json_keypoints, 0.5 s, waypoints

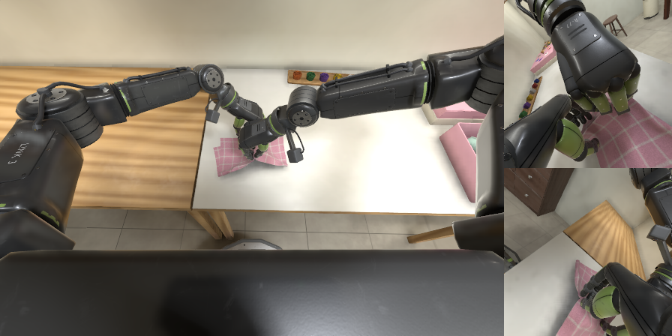R 401 -4 59, 8 0 -100, 2 100 0, 0, tips 13 37 125, 21 52 126, 3 52 126, -13 47 122, -27 49 109. L 487 5 38, -5 1 -100, 1 100 0, 36, tips 15 -21 124, 21 -72 125, 4 -73 125, -13 -73 122, -28 -74 109. Base. Head 0 62. Camera 88 0 568, 47 0 -88, 0 -100 0
{"right": {"points": [391.2, -3.8, 178.5, 400.9, -14.2, 59.0, 401.2, 5.8, 58.9], "thumb": [13.2, 37.1, 124.7], "index": [21.3, 51.7, 125.7], "middle": [3.0, 51.7, 126.3], "ring": [-12.9, 46.8, 121.8], "little": [-27.0, 49.4, 109.0]}, "left": {"points": [493.6, 4.5, 157.9, 487.5, 33.2, 38.2, 487.0, -22.8, 37.9], "thumb": [15.2, -21.5, 124.1], "index": [20.9, -72.3, 125.2], "middle": [3.8, -72.6, 125.2], "ring": [-13.0, -72.6, 121.9], "little": [-27.5, -74.4, 109.1]}, "base": [0.0, 0.0, 0.000], "head": [-0.002, 1.080]}

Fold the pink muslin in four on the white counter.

{"right": {"points": [391.1, -3.8, 178.6, 400.7, -14.2, 59.1, 401.1, 5.8, 59.0], "thumb": [16.5, 56.0, 118.0], "index": [20.2, 42.2, 121.9], "middle": [4.0, 44.7, 123.1], "ring": [-12.9, 47.5, 121.7]}, "left": {"points": [491.6, 3.7, 150.2, 487.0, 33.0, 30.5, 486.4, -23.3, 30.0], "thumb": [15.3, -21.2, 124.1], "index": [20.9, -72.4, 125.2], "middle": [3.8, -72.6, 125.1], "ring": [-12.9, -72.7, 121.9], "little": [-27.5, -74.6, 109.1]}, "base": [0.0, 0.1, 0.000]}
